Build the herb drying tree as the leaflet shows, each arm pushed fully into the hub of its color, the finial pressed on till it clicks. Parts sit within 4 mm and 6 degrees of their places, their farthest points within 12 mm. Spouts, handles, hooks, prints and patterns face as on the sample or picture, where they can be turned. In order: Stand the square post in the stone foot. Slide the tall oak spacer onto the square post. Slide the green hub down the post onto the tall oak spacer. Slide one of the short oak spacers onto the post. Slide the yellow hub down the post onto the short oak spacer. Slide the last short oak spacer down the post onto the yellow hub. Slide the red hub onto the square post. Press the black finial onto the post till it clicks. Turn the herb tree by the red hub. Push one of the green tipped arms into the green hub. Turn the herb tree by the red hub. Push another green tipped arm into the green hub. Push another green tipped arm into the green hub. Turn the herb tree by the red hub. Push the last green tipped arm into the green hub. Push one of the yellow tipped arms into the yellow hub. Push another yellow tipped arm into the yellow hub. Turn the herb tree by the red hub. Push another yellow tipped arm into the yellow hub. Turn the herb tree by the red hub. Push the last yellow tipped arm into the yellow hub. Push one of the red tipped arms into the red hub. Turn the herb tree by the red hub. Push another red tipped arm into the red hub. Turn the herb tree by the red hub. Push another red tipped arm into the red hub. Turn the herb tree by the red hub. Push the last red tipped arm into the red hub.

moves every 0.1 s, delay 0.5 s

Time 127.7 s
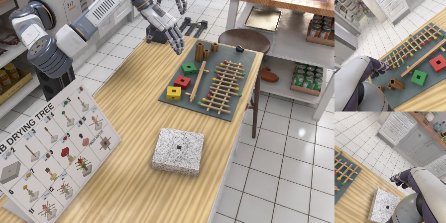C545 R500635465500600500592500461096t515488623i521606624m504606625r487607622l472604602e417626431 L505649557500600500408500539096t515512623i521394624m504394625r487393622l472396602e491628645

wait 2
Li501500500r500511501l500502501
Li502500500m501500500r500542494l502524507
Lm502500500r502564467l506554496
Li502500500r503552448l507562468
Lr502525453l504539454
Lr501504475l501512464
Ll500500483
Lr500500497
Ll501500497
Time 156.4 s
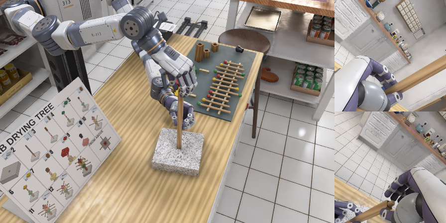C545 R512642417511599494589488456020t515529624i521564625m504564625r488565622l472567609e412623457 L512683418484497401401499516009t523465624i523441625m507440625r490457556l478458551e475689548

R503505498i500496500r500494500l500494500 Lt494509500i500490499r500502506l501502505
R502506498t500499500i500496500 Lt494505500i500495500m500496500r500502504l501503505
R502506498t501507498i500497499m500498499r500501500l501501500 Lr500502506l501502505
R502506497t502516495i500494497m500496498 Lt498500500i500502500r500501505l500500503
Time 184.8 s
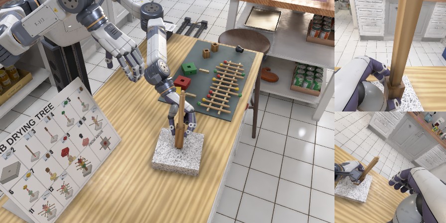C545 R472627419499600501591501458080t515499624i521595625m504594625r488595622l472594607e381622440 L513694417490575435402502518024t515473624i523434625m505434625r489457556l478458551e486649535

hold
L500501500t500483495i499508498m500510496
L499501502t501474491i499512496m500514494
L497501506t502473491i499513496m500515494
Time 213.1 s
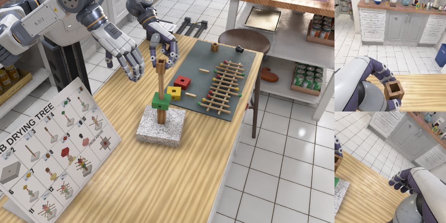C545 R471627419499600501591501458080t515499624i521595625m504594625r488595622l472594607e381622440 L497645448487573433402502521024t515474624i523434625m507435625r490457556l478458551e507619563

L500535501499501500500e503516501
L500535501
L501530501
L500526501
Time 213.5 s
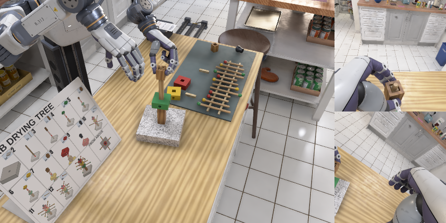C545 R471627419499600501591501458080t515499624i521595625m504594625r488595622l472594607e381622440 L497654449487573433402502521024t515474624i523434625m507435625r490457556l478458551e509624564

L500519501
L500511501
L500506501
hold
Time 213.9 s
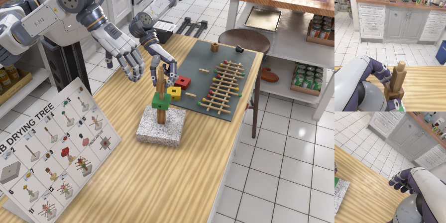C545 R471627419499600501591501458080t515499624i521595625m504594625r488595622l472594607e381622440 L497667449487573433402502522024t515474624i523434625m507435625r490457556l478458551e510631564

hold
Lt499490498i500503499m499507497
Lt500497499i500501500m500502499
Lt500501500i500499500m500499500
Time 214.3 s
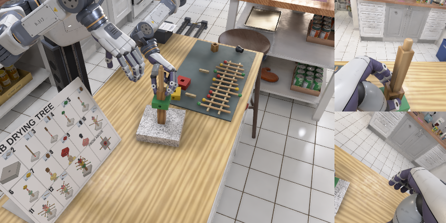C545 R471627419499600501591501458080t515499624i521595625m504594625r488595622l472594607e381622440 L497674449487573433402502522024t515474624i523434625m507435625r490457556l478458551e510635564

Lt500503500i500497500m500497500
Lt500505500i500495500m500495500
Lt500508500i500491500m500490500r500500503l501502502
Lt500506500i500494500m500492500r500501504l501503503
Lm500495500r500502507l501502505
Li500499500m500499500r500501504
Lr500499504l500500502
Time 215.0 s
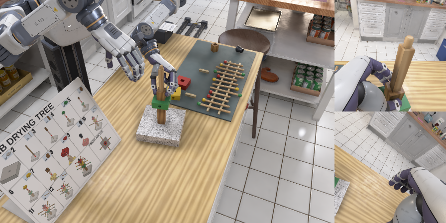C545 R471627419499600501591501458080t515499624i521595625m504594625r488595622l472594607e381622440 L497675449487573433402502522028t516476625i524432625m506433625r490457556l478458551e510635564

Lr500500502l500500502
Lt500499500r500500502
hold
Lr500500501l501500502
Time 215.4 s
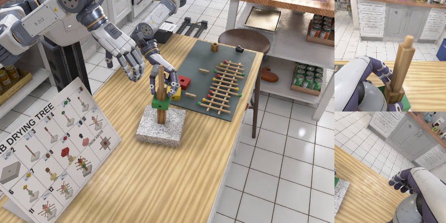C545 R471627419499600501591501458080t515499624i521595625m504594625r488595622l472594607e381622440 L497675449487573433402502522043t515482625i524425625m507424625r490459561l479461555e510635564

L501498501r500501501
L501494505
L502490510r500501501l500500501e504492509
L503486515500501500500e506487515
L505484519500502500500t500506500i500494500m500494500e508489520
L506489521500506500500t500515500i500485500m500486500e510495526
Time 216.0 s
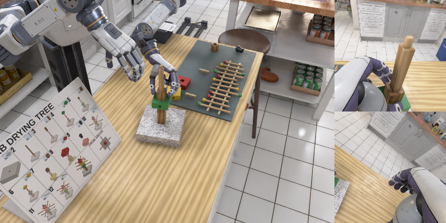C545 R471627419499600501591501458080t515499624i521595625m504594625r488595622l472594607e381622440 L497675449487573433402502522042t515482625i524425625m507424625r490459565l479461558e510635564

L508495521501510500500e511497531
L509506520501515499500m500491500e511502534
L509511519501518499500e510503535
L509516518501520499500
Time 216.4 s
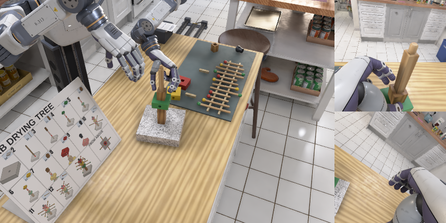C545 R471627419499600501591501458080t515499624i521595625m504594625r488595622l472594607e381622440 L498670454486573433403502522042t515482625i524424625m507424625r490460566l479461560e512631569

L510517518501521499500
L510518518501521499500
L510518518502520500500
L509517517502520500500
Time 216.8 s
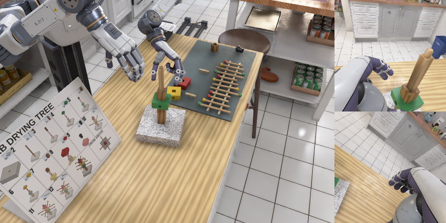C545 R471627419499600501591501458080t515499624i521595625m504594625r488595622l472594607e381622440 L500669461479573435406503534070t515496625i524410625m507411625r490460566l479461560e516631578

L509516516501520499500
L509515516500520498500
L509515515501519499500e502524511
L509517516501520499500
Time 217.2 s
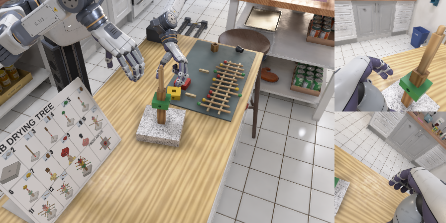C545 R471627419499600501591501458080t515499624i521595625m504594625r488595622l472594607e381622440 L504677469461575446421503561072t515497625i524410625m507410625r490460566l479461560e519632593

L508518517501521499500
L507517517501521499500
L507516517501521499500
L507517517501522499500
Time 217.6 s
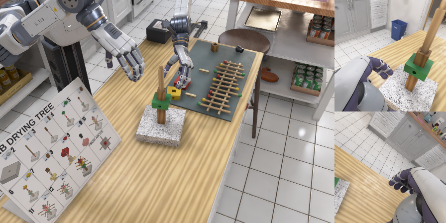C545 R471627419499600501591501458080t515499624i521595625m504594625r488595622l472594607e381622440 L507683476449576459440503580072t515497625i524410625m507410625r490460566l479461560e519634598

L508517516500521499500
L507518515501520499500
L507519515501520499500
L504518513501517499500
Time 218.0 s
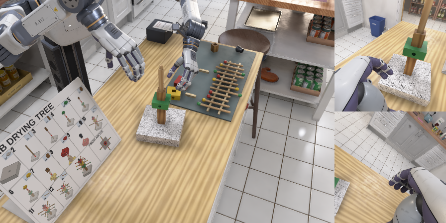C545 R472627419499600501591501458080t515499624i521595625m504594625r488595622l472594607e381622440 L510690483441577476464502593072t515497625i524410625m507410625r490460566l479461560e519648599

L502517511501513499500
L500513507500508499500
L500511504500505499500
L499506501
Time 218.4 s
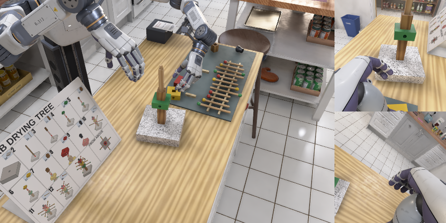C545 R472627419499600501591501458080t515499624i521595625m504594625r488595622l472594607e381622440 L513697491437578494491501600072t515497625i524410625m507410625r490460566l479461560e517654594

hold
L500500500
hold
hold
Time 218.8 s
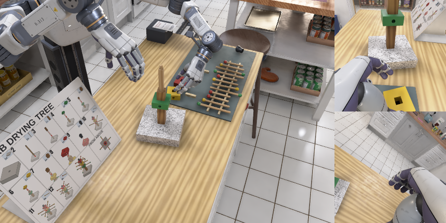C545 R471627419499600501591501458080t515499624i521595625m504594625r488595622l472594607e381622440 L514703495438578504508501600072t515497625i524410625m507410625r490460566l479461560e516657591

L499503500e501497500
L498507501
L496512501501500500500
L495516502
L494518501
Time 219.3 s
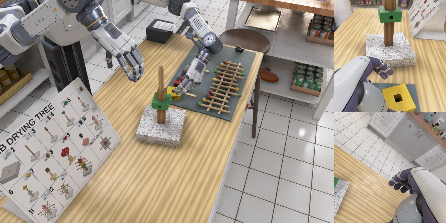C545 R471627419499600501591501458080t515499624i521595625m504594625r488595622l472594607e381622440 L513704495439579505509501600072t515497625i524410625m507410625r490460566l479461560e516658591

L494518501t500495500i500506500m500505500
L495514500
L497509500i500506500m500505500
L499504500t500496500i500506500m500505500
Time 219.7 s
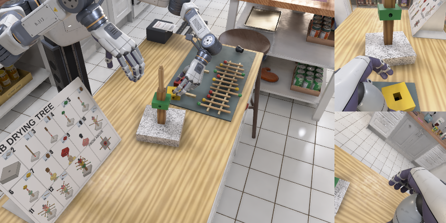C545 R471627419499600501591501458080t515499624i521595625m504594625r488595622l472594607e381622440 L513707495439579506509500600072t515497625i524410625m507410625r490460566l479461560e516658591

Lt500496500i500505500m500505500
Li500505500m500505500
Lt500501500i500500501m500505500
Lt500498500i500501500m500501500
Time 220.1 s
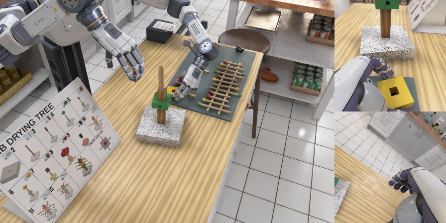C545 R471627419499600501591501458080t515499624i521595625m504594625r488595622l472594607e381622440 L510713496438579506509500600063t515493625i524415625m507414625r490460566l479461560e515661591

L500499500t500492500i499503500m500503499r500500499l500500499
L500496500t500485499i499507499m500505499r500500497l501500497
L500491500t500484498m500506498
L500484500500499500500t501484498i500508499m500507498r500500497l501499497
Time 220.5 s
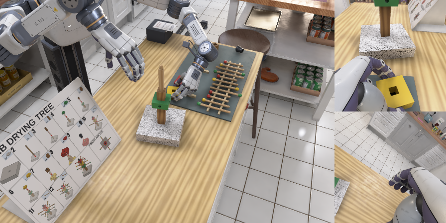C545 R471627419499600501591501458080t515499624i521595625m504594625r488595622l472594607e381622440 L510714496439579506509500600058t515492625i524419626m507419626r490460566l479461560e515662591

L500477500500497500500m499508498r500500497l501499497
L500469500500493500500t501485499i500509499e506482513
L499463499500489500500i499508499r500500497l500500498
L498458497500485500500m500508499r500499497l500500498
L497456493500482500500
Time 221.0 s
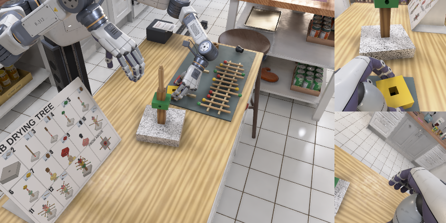C545 R472627419499600501591501458080t515499624i521595625m504594625r488595622l472594607e381622440 L510712496439579506509500600055t515489624i523419625m507419625r490460563l479461557e516660592

L496455488500480500500m500507499r500499497l500499498
L495455485500479500500e503468511
L494455483500478500500e503463506
L494455483500478500500r500499499l500499499
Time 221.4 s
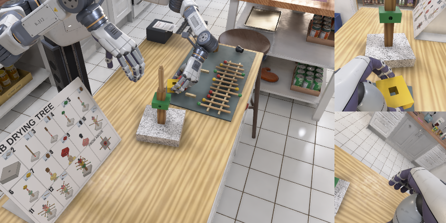C545 R472627419499600501591501458080t515499624i521595625m504594625r488595622l472594607e381622440 L510699495438579499498499600055t515490624i524420625m506420625r490460560l479460554e518653599

L493455483500478501500
L494455483500479501500
L494456482500479500500r499498499
L493456482500479500500
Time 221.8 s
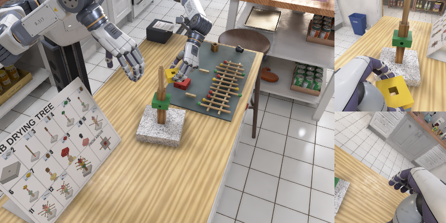C545 R472627419499600501591501458080t515499624i521595625m504594625r488595622l472594607e381622440 L509682490441579483471500596055t515490624i523420625m506420625r490459557l478459552e519641603

L493456482500478500500e492460485
L492458480500478500500e490462480
L492462477500478500500e488465474
L490469472500479501500e486470466
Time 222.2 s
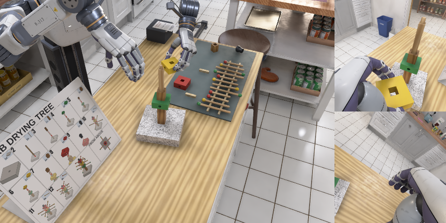C545 R471627419499600501591501458080t515499624i521595625m504594625r488595622l472594607e381622440 L507664483449579466445500583055t515490624i523420625m506420625r490458556l478459551e519626602

L489475466500479501500e482472458
L488481462500479500500
L487486459500479500500
L488491463500482500500
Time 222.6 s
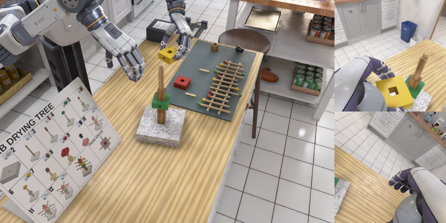C545 R471627419499600501591501458080t515499624i521595625m504594625r488595622l472594607e381622440 L504647474461579453423500564055t515490624i523420625m506420625r489457556l478458551e515612594

L489496469500485500500
L494499480500490500500
L497503490500494500500
L500503497
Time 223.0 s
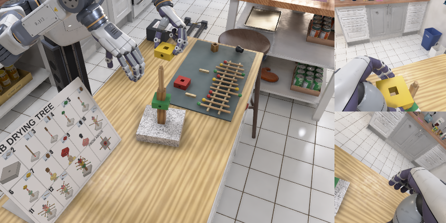C545 R472627419499600501591501458080t515499624i521595625m504594625r488595622l472594607e381622440 L500638461476579444408500539055t515490624i523420625m506420625r489457556l478458551e507602576

hold
hold
hold
L499501499
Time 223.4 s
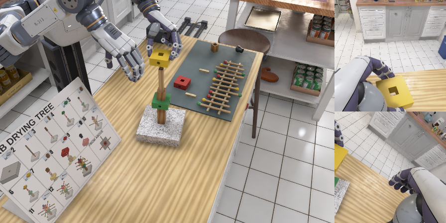C545 R471627419499600501591501458080t515499624i521595625m504594625r488595622l472594607e381622440 L497636449486579440402499522055t515490624i523420625m506420625r489457556l478458551e500600564

L500502499
L500504499
L501505500e500499500
L500506500e500499500
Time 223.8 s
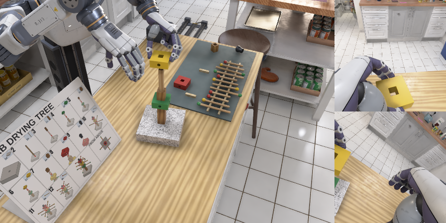C545 R471627419499600501591501458080t515499624i521595625m504594625r488595622l472594607e381622440 L497637449487579440402499521055t515490624i523420625m506420625r489457556l478458551e500600564

L500505500
L499505500
L500505500
L500505500
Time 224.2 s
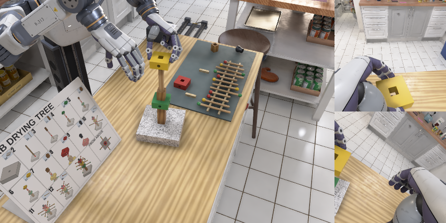C545 R471627419499600501591501458080t515499624i521595625m504594625r488595622l472594607e381622440 L497638449487579440402499521055t515490624i523420625m506420625r489457556l478458551e500601563

L500505500
L500505500
L500505500
L500505500
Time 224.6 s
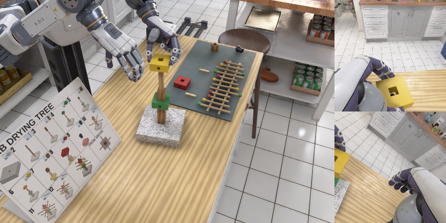C545 R471627419499600501591501458080t515499624i521595625m504594625r488595622l472594607e381622440 L497640449487579440402499521055t515490624i523420625m506420625r489457556l478458551e500601563

L500506500
L500505500
hold
hold
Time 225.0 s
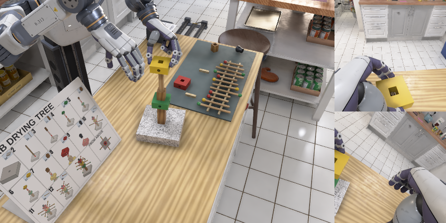C545 R471627419499600501591501458080t515499624i521595625m504594625r488595622l472594607e381622440 L497642449487579440402500521055t515490624i523420625m506420625r489457556l478458551e501602563

hold
L500504500
L500510500
L500520500
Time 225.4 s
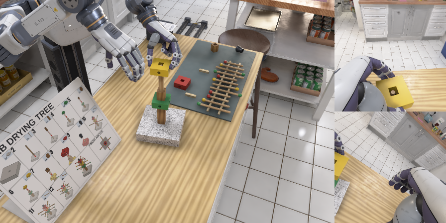C545 R471627419499600501591501458080t515499624i521595625m504594625r488595622l472594607e381622440 L497644449487579440402499521055t515490624i523420625m506420625r489457556l478458551e501603563

L500527501e503509498
L500533501e503511497
L499535501499500500500t502484499e504513497
L499532501
L500526501
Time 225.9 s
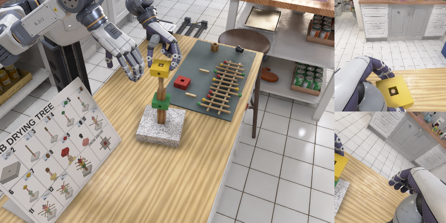C545 R471627419499600501591501458080t515499624i521595625m504594625r488595622l472594607e381622440 L497647449487579440402500521055t515490624i523420625m506420625r489457556l478458551e502605562

L500516500
L500508500
L500502500500499500500
hold
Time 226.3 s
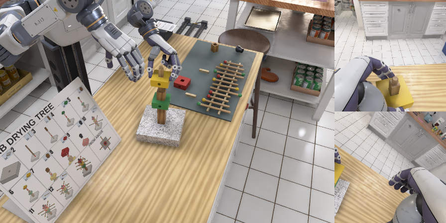C545 R471627419499600501591501458080t515499624i521595625m504594625r488595622l472594607e381622440 L497659449487579440402500521054t515490625i523420625m506420625r489457556l478458551e503610561

hold
Lt500488499i500506500m500505499
Lt500496500i500502500m500502500
Lt500501500i500499500m500499500
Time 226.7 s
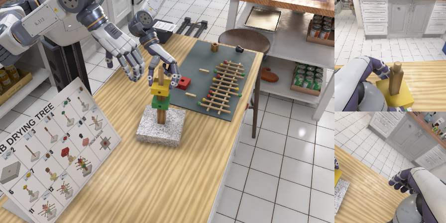C545 R471627419499600501591501458080t515499624i521595625m504594625r488595622l472594607e381622440 L497665449487579439402500521055t516490625i523420625m506420625r489457556l478458551e504612561

Lt500503500i500497500m500497500
Lt500505500i500495500m500495500
Lt499509500i500490500m500490500r500502504l500501502
Lt499506500i500492500m500492500r500501503l501502505
Lt499502500r500502507l500501504
Li500499500r500501504
Lr500500504l501502503
Lr500500502l501501503
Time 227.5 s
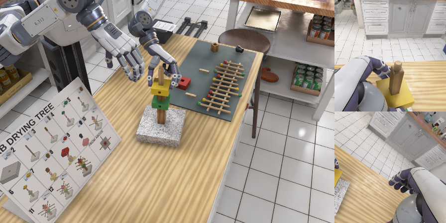C545 R471627419499600501591501458080t515499624i521595625m504594625r488595622l472594607e381622440 L497666449487579440402500520063t516494625i524416625m506416625r489457556l478458551e504612561

Lr500500502l501501503
L500498502r500500502
L501494505l500500501
L502488509r500501501
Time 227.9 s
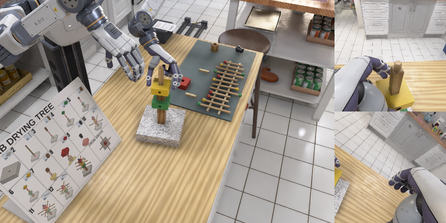C545 R471627419499600501591501458080t515499624i521595625m504594625r488595622l472594607e381622440 L497665449487579440402500520073t515497625i524409625m507409625r490459563l478461557e504612561

L505484515500501500500
L508484522500502500500t500496500i500506500m500506500r500501501l501500501e508488525
L515490529500503500500t500490500i500512500m500512500e512492533
L521498534500505501500t500490500i500512500m500512500e516499541
L528509539499507501500t500490500i500505500m500505500e520510548
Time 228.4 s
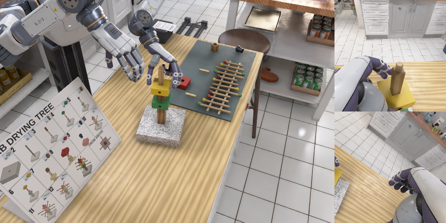C545 R471627419499600501591501458080t515499624i521595625m504594625r488595622l472594607e381622440 L497663451487579439402500520073t515497625i524409625m507409625r490459565l478461559e504611562

L532517542499508501500t500502500i500501500m500501500e520515554
L535523544499509501500t500498500i500503500m500503500r500500499l500499499e517518556
L535522544499510501500t500497500r501500500l500499500e512518555
L535523544499510500500t500496500e508517553
